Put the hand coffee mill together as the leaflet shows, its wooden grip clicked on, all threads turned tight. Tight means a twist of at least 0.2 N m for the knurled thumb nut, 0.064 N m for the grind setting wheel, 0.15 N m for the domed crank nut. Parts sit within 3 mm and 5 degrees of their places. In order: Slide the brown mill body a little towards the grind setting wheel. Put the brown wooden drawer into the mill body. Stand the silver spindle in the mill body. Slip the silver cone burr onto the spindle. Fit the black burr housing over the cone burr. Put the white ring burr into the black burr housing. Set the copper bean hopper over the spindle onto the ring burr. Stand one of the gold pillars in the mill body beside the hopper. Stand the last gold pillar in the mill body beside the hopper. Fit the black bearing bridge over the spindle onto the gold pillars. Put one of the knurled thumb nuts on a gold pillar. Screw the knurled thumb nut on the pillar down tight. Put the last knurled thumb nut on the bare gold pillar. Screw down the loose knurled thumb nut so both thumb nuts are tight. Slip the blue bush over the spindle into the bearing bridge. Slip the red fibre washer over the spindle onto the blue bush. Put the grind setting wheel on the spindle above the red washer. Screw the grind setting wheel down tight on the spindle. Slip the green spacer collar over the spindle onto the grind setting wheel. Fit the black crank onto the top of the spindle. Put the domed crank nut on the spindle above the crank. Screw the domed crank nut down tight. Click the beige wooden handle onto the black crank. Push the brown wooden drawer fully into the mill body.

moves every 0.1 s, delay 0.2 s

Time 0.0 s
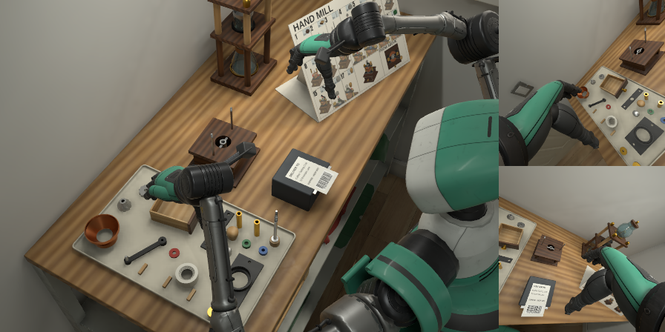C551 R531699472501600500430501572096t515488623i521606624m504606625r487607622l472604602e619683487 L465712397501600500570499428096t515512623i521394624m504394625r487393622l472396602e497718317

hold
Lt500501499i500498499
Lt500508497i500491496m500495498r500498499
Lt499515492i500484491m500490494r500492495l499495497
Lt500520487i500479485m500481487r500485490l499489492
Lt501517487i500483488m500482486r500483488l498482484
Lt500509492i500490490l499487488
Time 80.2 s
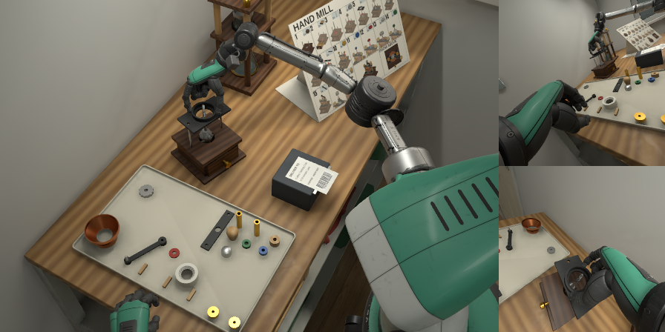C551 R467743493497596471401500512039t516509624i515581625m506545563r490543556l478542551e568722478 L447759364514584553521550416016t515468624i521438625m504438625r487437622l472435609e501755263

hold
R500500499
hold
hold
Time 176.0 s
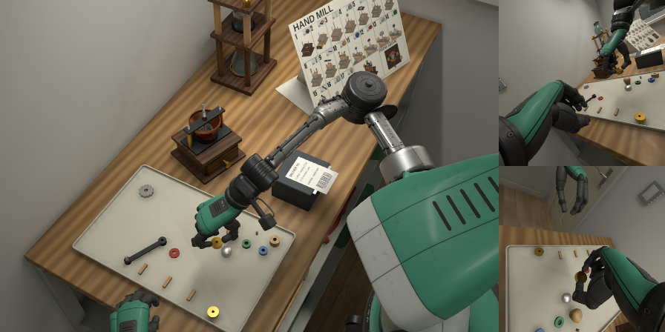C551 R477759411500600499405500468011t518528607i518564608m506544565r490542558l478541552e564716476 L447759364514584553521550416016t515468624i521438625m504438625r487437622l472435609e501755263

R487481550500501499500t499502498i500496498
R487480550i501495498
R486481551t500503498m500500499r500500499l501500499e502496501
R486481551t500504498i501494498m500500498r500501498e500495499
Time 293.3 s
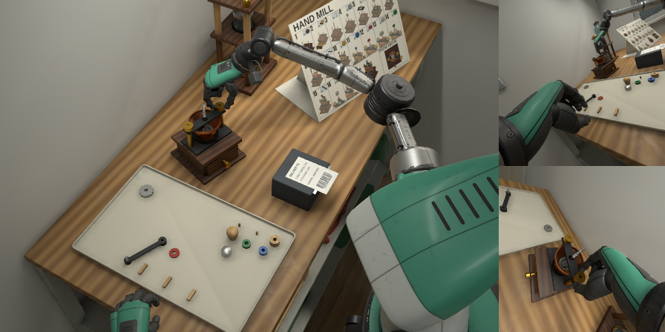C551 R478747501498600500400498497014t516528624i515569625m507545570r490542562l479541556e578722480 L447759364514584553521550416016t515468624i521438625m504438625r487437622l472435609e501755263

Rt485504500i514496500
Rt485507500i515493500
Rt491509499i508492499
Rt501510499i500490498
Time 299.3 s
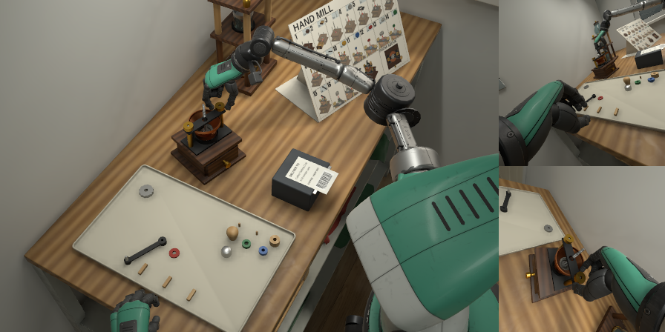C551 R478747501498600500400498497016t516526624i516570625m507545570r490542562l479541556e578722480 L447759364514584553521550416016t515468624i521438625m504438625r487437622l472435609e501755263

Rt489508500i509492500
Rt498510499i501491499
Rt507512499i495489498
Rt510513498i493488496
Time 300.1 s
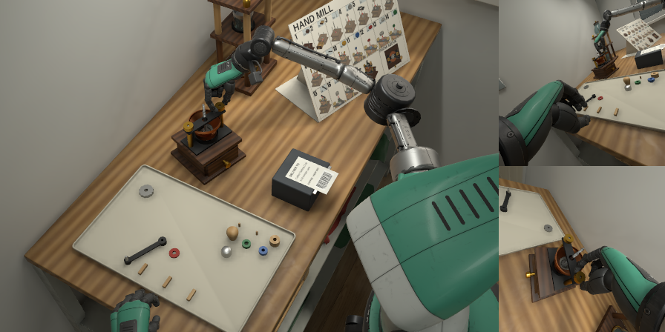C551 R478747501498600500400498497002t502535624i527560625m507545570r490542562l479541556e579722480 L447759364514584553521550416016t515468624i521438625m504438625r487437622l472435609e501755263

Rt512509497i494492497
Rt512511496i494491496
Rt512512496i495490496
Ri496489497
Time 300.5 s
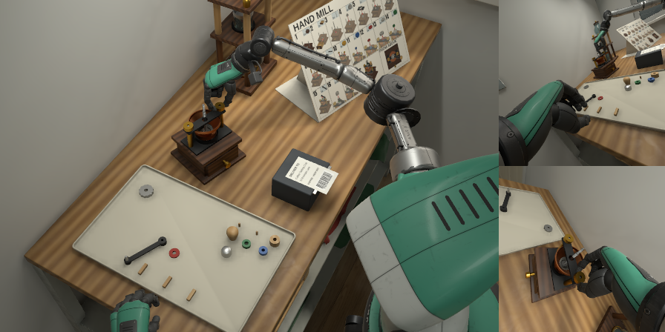C551 R478747501498600500400498497008t509531624i521564625m507545570r490542562l479541556e578722480 L447759364514584553521550416016t515468624i521438625m504438625r487437622l472435609e501755263

Rt508514496
Rt503499499i498502500
Rt502496500i499505500
Rt501495500
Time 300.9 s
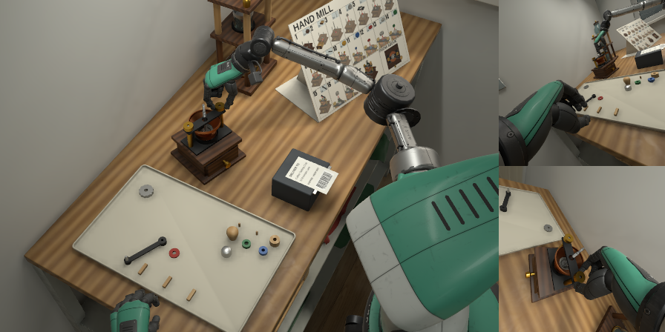C551 R478747501498600500400498497010t515531624i515566626m507545570r490542562l479541556e579722480 L447759364514584553521550416016t515468624i521438625m504438625r487437622l472435609e501755263

Rt496497500i504503500
Rt488501500i511499500
Rt484506500i515495500
Rt486508500i513493500
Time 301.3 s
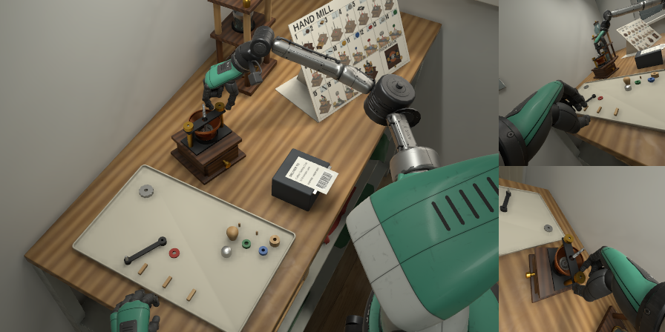C551 R478747501498600500400498497017t514526624i517570625m507545570r490542562l479541556e578722480 L447759364514584553521550416016t515468624i521438625m504438625r487437622l472435609e501755263

Rt495509499i505492499
Rt504511499i497489498
Rt510513498i493487496
Rt511508500i494491498
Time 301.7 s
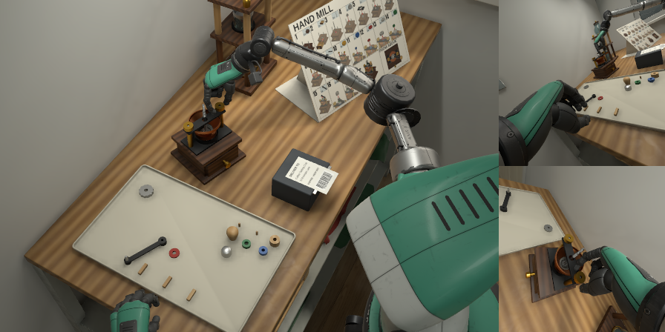C551 R478747501498600500400498497002t500536624i530560625m507545570r490542562l479541556e579722480 L447759364514584553521550416016t515468624i521438625m504438625r487437622l472435609e501755263

Rt511507499
Rt511507499i495493497
Rt512508498i495492497
Rt512509497i494492496
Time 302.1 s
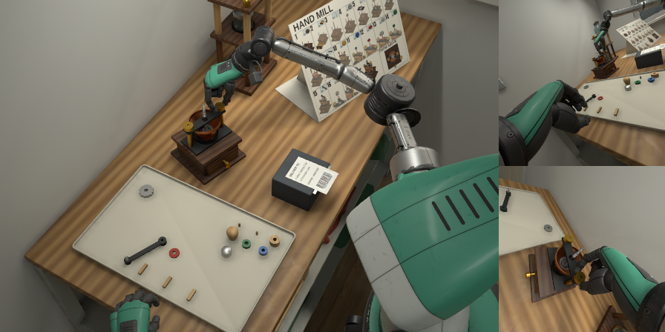C551 R478747501498600500400498497003t503535625i527561626m507545570r490542562l479541556e579722480 L447759364514584553521550416016t515468624i521438625m504438625r487437622l472435609e501755263

Rt513510496i494491496
Rt512511496i494490496
Rt511512496i495489497
Rt509513496
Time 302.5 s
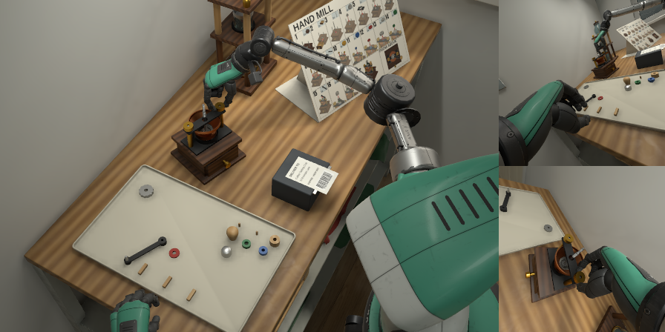C551 R478747501498600500400498497008t509531624i521564625m507545570r490542562l479541556e578722480 L447759364514584553521550416016t515468624i521438625m504438625r487437622l472435609e501755263

Rt504500500i497501500
Rt503497500i499504500
Rt502496500i499505500
Rt498497499i502504499
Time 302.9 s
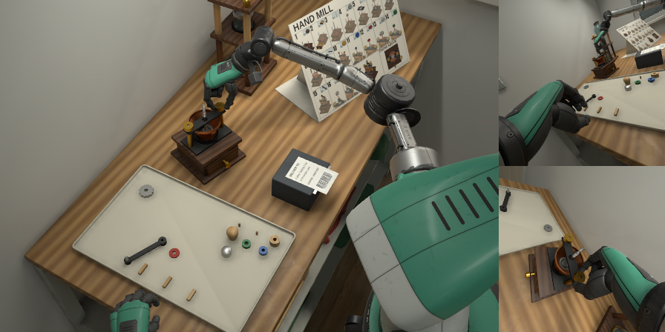C551 R478747501498600500400498497012t516529625i515567626m507545570r490542562l479541556e578722480 L447759364514584553521550416016t515468624i521438625m504438625r487437622l472435609e501755263

Rt490499500i508501500
Rt485504500i514496500
Rt484507500i514493500
Rt491509499i508492499
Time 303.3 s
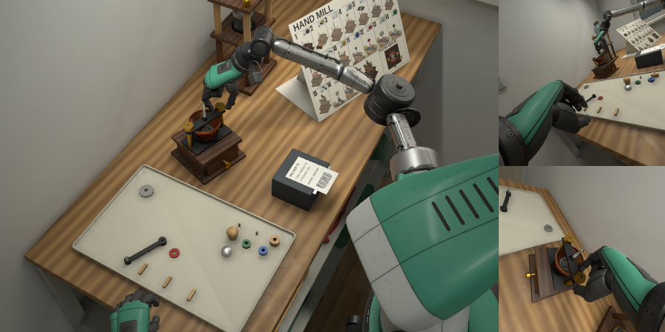C551 R478747501498600500400498497016t510526624i520570625m507545570r490542562l479541556e578722480 L447759364514584553521550416016t515468624i521438625m504438625r487437622l472435609e501755263

Rt501510499i500490498
Rt509512499i495488498
Rt510512499i493488497
Rt511508500i495493498
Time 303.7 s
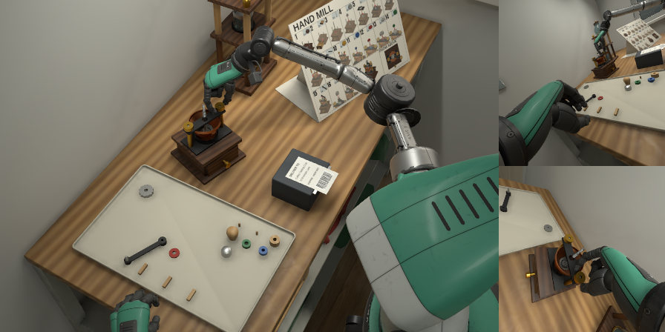C551 R478747501498600500400498497001t500536624i530560624m507545570r490542562l479541556e579722480 L447759364514584553521550416016t515468624i521438625m504438625r487437622l472435609e501755263

Rt511507499i495493497
Rt512508498i495493497
Rt512508497i494492496
Rt513509496i494492496
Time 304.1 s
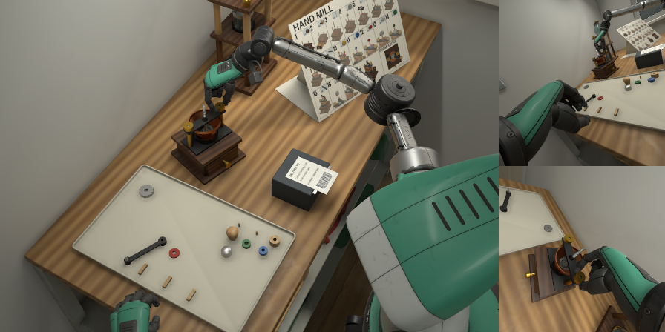C551 R478747501498600500400498497003t503535625i527561625m507545570r490542562l479541556e579722480 L447759364514584553521550416016t515468624i521438625m504438625r487437622l472435609e501755263

Rt512511496i494491496
Rt512512496i495490497
Ri496489497
Rt508514496
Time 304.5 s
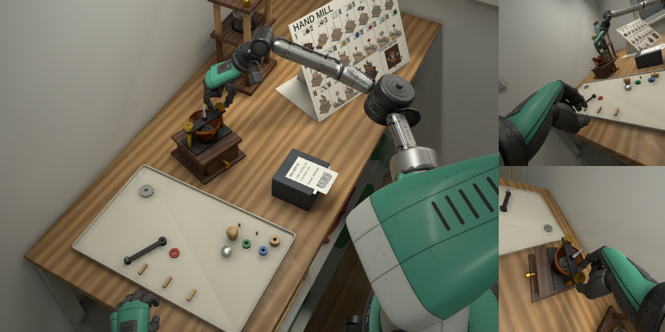C551 R478747501498600500400498497009t510531624i519565625m507545570r490542562l479541556e578722480 L447759364514584553521550416016t515468624i521438625m504438625r487437622l472435609e501755263

Rt503498500i498502500
Rt502495500i499505500
Rt500495500i500505500
Rt494498500i506503500
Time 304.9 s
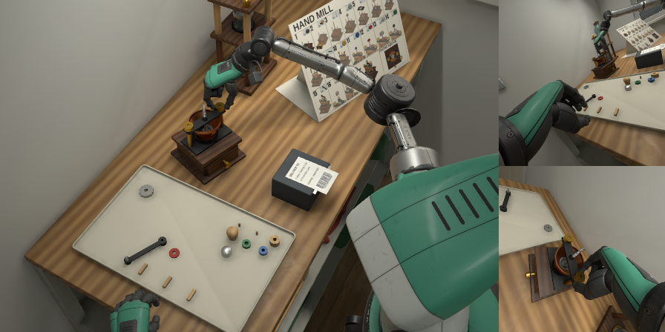C551 R478747501498600500400498497012t516529624i515567625m507545570r490542562l479541556e579722480 L447759364514584553521550416016t515468624i521438625m504438625r487437622l472435609e501755263

Rt487502500i512498500
Rt484507500i515494500
Rt488508500i511492500
Rt497509499i503491499
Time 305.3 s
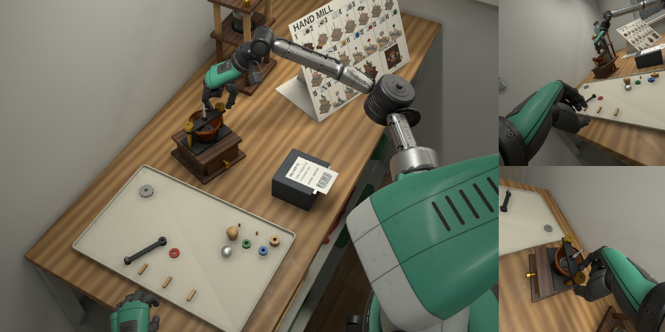C551 R478747501498600500400498497013t504528625i526568625m507545570r490542562l479541556e578722480 L447759364514584553521550416016t515468624i521438625m504438625r487437622l472435609e501755263

Rt506512499i496489498
Rt510513498i493487497
Rt511508500i495492498
Rt511507499i495493497
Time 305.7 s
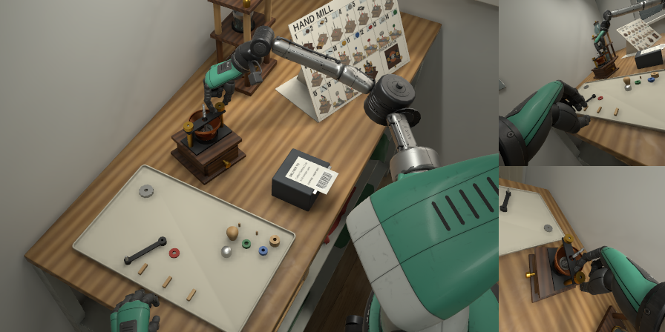C551 R478747501498600500400498497001t501536624i528559625m507545570r490542562l479541556e579722480 L447759364514584553521550416016t515468624i521438625m504438625r487437622l472435609e501755263

Ri495493497
Rt511508497i494492496
Rt512509497i494492497
Rt513510496i494491496
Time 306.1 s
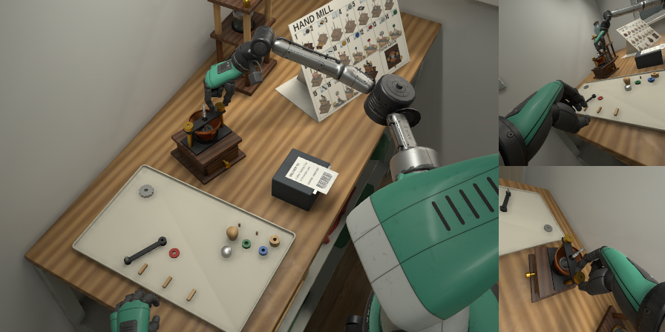C551 R478747501498600500400498497004t504534625i526561625m507545570r490542562l479541556e578722480 L447759364514584553521550416016t515468624i521438625m504438625r487437622l472435609e501755263

Rt512512496i494490496
Rt511513496
Ri498488497
Rt504500499i498502500
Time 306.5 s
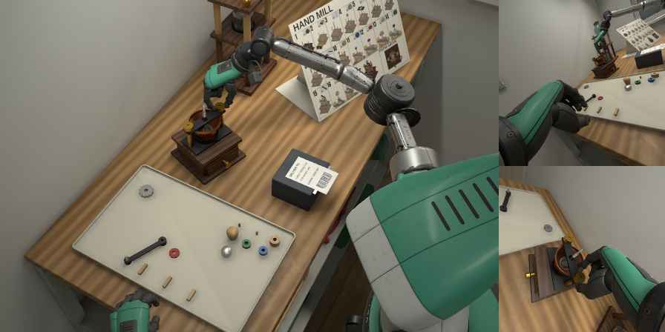C551 R478747501498600500400498497010t513530625i517565625m507545570r490542562l479541556e578722480 L447759364514584553521550416016t515468624i521438625m504438625r487437622l472435609e501755263

Rt502496499i498504500
Rt502496500i499505500
Rt497497500i503503500
Rt489500500i509500500
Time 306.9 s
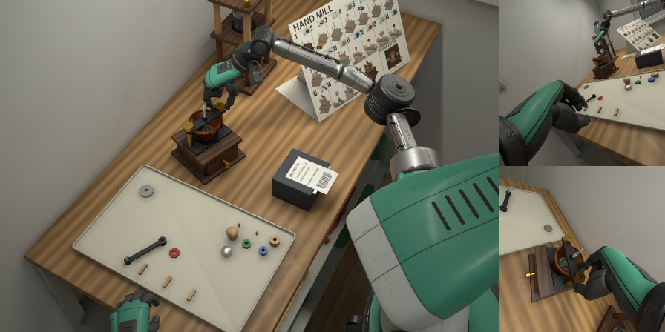C551 R478747501498600500400498497013t516528624i515568625m507545570r490542562l479541556e578722480 L447759364514584553521550416016t515468624i521438625m504438625r487437622l472435609e501755263

Rt484505500i514495500
Rt485507500i514493500
Rt493509500i507492500
Rt503511499i499490498
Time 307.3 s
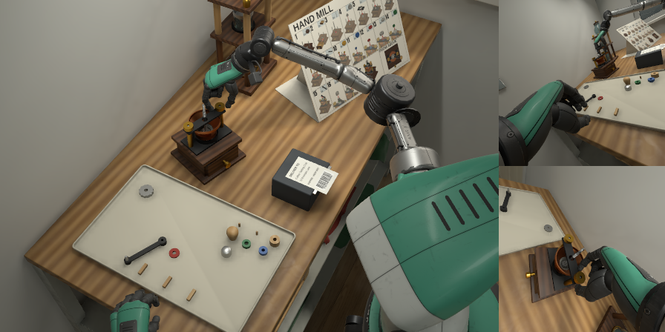C551 R478747501498600500400498497011t501530624i529566626m507545570r490542562l479541556e579722480 L447759364514584553521550416016t515468624i521438625m504438625r487437622l472435609e501755263

Rt509513499i493488497
Rt512509499
Rt511507499
Ri495493497
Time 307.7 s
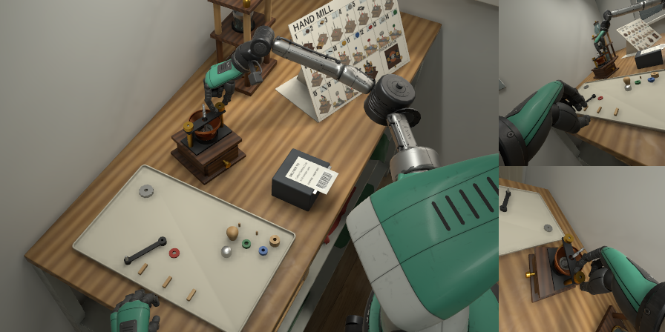C551 R478747501498600500400498497001t501536624i528560625m507545570r490542562l479541556e579722480 L447759364514584553521550416016t515468624i521438625m504438625r487437622l472435609e501755263

Rt511508498i495492497
Rt512509497i494492496
Rt512510496i494492496
Rt512511496i493491496
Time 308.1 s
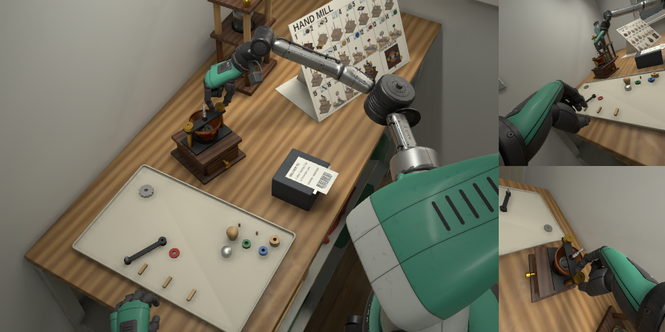C551 R478747501498600500400498497006t506533625i525562625m507545570r490542562l479541556e578722480 L447759364514584553521550416016t515468624i521438625m504438625r487437622l472435609e501755263

Rt511512496
Rt510513496i497489497
Rt505500500i498501501
Rt503498499i498503500
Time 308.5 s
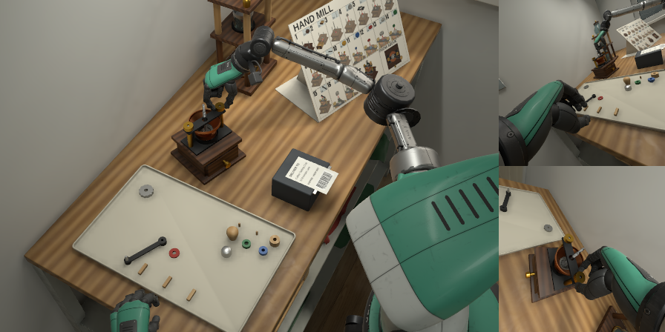C551 R478748501498600500400498497010t514530624i516565625m507545570r490542562l479541556e578722480 L447759364514584553521550416016t515468624i521438625m504438625r487437622l472435609e501755263

Rt502496500i499505500
Rt499496500i500504500
Rt492498500i507502500
Rt486503500i513497500
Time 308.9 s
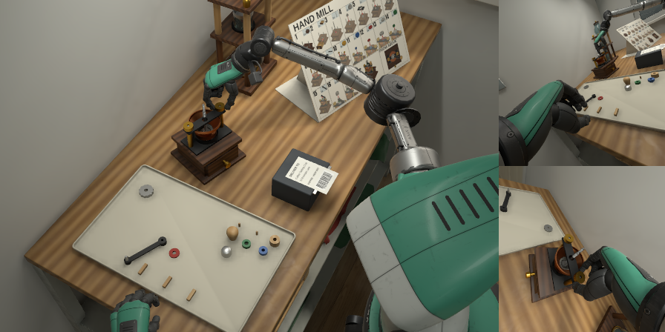C551 R478747501498600500400498497015t517528624i515569625m507545570r490542562l479541556e578722480 L447759364514584553521550416016t515468624i521438625m504438625r487437622l472435609e501755263

Rt484507500i515493500
Rt489508500i509492500
Rt498510500i501491499
Rt507512499i495488497
